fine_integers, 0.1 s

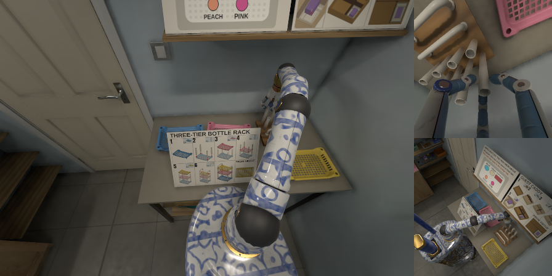R 650 -337 168, 17 -9 -98, 90 41 12, 31, tips 0 -23 147, 20 12 146, -21 12 146. Base. Camera 13 140 787, 59 -9 -80, -15 -99 0
65042,-33693,16763,16032,24757,206,3092,0,-2257,14662,2042,1169,14636,-2115,1194,14610,0,0,0

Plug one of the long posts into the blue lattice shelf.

64971,-33655,16521,16024,24746,207,2320,0,-1757,14662,1642,969,14636,-1815,994,14610,4,7,0
